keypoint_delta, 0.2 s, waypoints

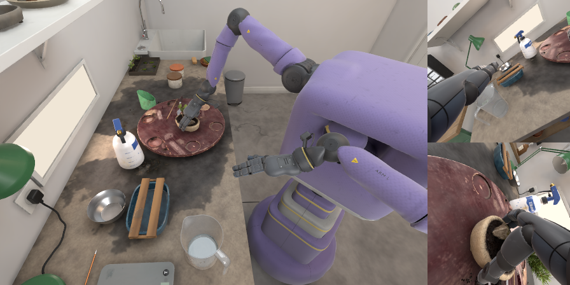R -114 675 815, -30 93 23, -59 1 -80, 83, tips 17 -14 103, 26 94 105, 7 94 105. L 150 504 363, -24 97 6, 97 23 10, 27, tips 52 -88 64, 26 -131 84, 7 -131 84. Camera 740, 1 71 71, 100 -1 0

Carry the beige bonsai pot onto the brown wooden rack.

R500501500494499492505499507t501537504i500474502m500486502 L493547519488499500497498511t499500500i500500500m500500500
